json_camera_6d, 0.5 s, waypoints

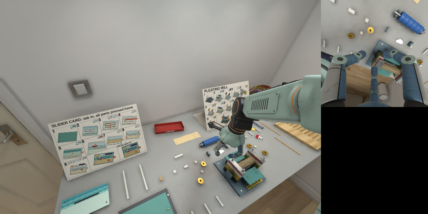R 291 204 562, 0 79 61, 93 -22 29, 47, tips 0 -31 147, 27 16 146, -27 15 147. Base. Camera 668, 0 -80 -60
{"arm": {"position": [0.291, 0.204, 0.562], "rotation": [-0.361, -0.573, 0.736, 0.933, -0.219, 0.287], "gripper": 0.047, "thumb": [0.000, -0.031, 0.147], "index": [0.027, 0.016, 0.146], "middle": [-0.027, 0.015, 0.147]}, "base": [0.000, 0.000, 0.000]}

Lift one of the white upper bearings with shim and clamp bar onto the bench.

{"arm": {"position": [0.363, 0.251, 0.553], "rotation": [-0.393, -0.561, 0.728, 0.919, -0.242, 0.310], "gripper": 0.047, "thumb": [0.000, -0.031, 0.147], "index": [0.028, 0.016, 0.146], "middle": [-0.027, 0.015, 0.147]}, "base": [0.000, 0.000, 0.000]}
